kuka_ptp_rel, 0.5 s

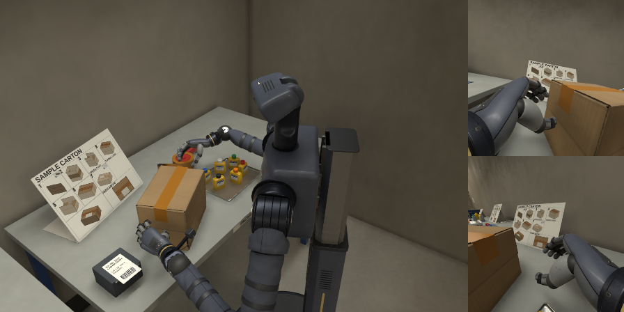R joints -9 41 25 99 101 -56 -16, 493 -387 133, 30 71 -64, 92 -5 38, 46, tips 15 17 124, 21 78 125, 4 78 125, -13 79 122, -27 80 109. L joints 2 38 -29 120 46 -12 36, 480 58 143, 28 -86 -43, -85 -2 -52, 47, tips 15 -16 124, 21 -77 125, 4 -78 125, -12 -79 121, -28 -81 109. Torso joints 651. Base. Camera 23 1014 1088, 15 -83 -54, -99 -17 -2

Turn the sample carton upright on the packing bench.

R: PTP_REL {A1 -2.87, A2 -12.74, A3 -0.79, A4 7.99, A5 5.02, A6 1.74, A7 -6.81}
R: GRIP(46.5)
L: PTP_REL {A1 0.01, A2 -0.18, A3 0.04, A4 0.02, A5 -0.13, A6 -0.21, A7 -0.01}
L: GRIP(47.2)
